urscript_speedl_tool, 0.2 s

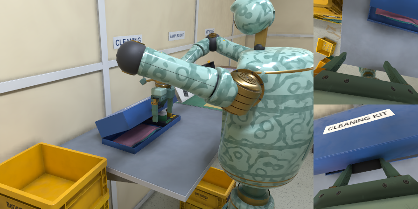R 6 433 1218, -36 91 22, 52 0 86, 80. L 25 369 954, 0 100 0, 52 0 86, 110. Base. Camera 587, 0 32 95, 100 0 0

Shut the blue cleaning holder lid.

speedl(in_tool([-0.168, 0.000, 0.138, 0.00, -0.10, -0.01]), a=5) # right
rq_move(79) # right
speedl(in_tool([0.000, 0.000, 0.000, 0.00, 0.00, 0.00]), a=5) # left
rq_move(0) # left
set_base([0.000, 0.000, 0.00])
